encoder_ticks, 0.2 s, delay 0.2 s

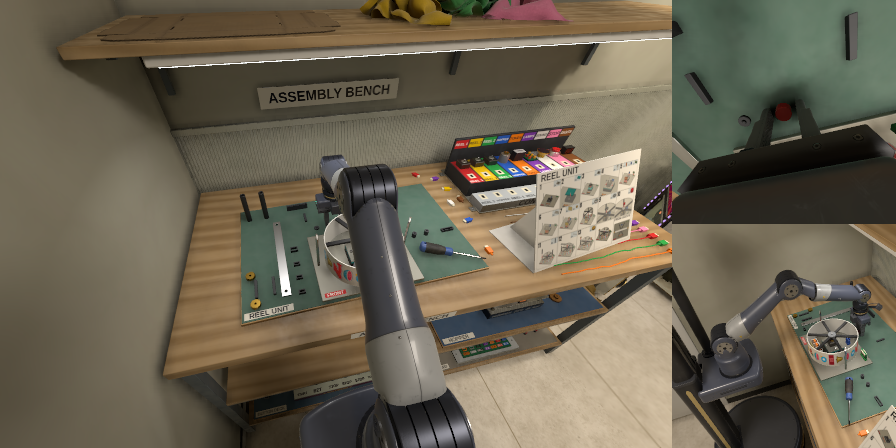R joints 3 66 43 0 71 -3, 690 -27 26, 0 0 -100, 0 -100 0, 35. Torso joints 519. Base. Camera 22 133 688, 69 -18 -70, -25 -97 0
2077,2800,2537,2049,2852,2018,35,519,0,0,2048

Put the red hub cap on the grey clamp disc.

2077,2800,2536,2049,2853,2019,13,519,0,0,2048
